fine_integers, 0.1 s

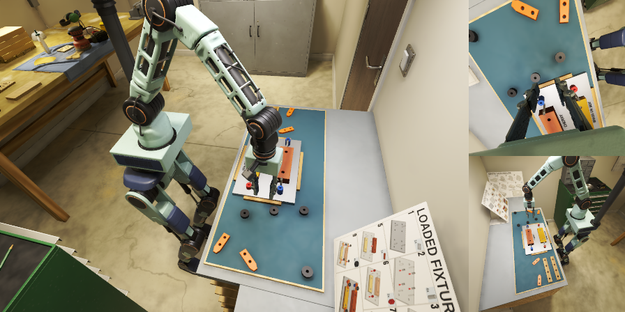R 469 -132 118, 0 0 -100, -99 11 0, 40. Base. Camera 550 -608 786, -23 66 -72, 96 25 -8
46929,-13177,11806,-20971,23355,47,3973,0,0,0

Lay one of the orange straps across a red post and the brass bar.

43680,-17844,11763,-20233,23995,32,3970,-3,17,0
